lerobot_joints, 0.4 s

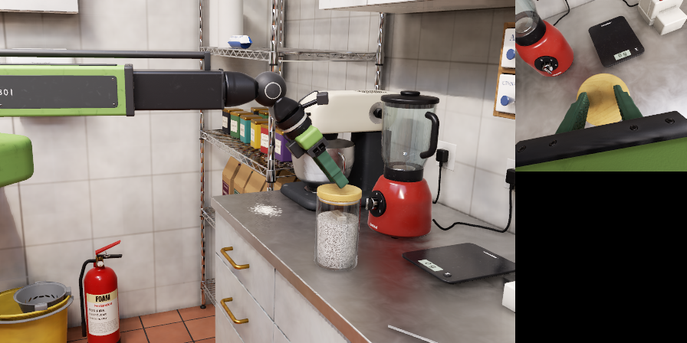R joints -36 155 0 -51 -1, 729 489 205, 51 37 -78, 59 -81 0, 45. Torso joints 804. Camera 1018 -654 504, -38 89 -24, 92 39 2
{"j1.pos": -35.7, "j2.pos": 155.2, "j3.pos": 0.3, "j4.pos": -51.0, "j5.pos": -0.6, "grip.pos": 41, "t1.pos": 804.5}

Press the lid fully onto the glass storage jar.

{"j1.pos": -35.6, "j2.pos": 78.5, "j3.pos": 0.4, "j4.pos": -50.6, "j5.pos": -0.7, "grip.pos": 100, "t1.pos": 803.2}
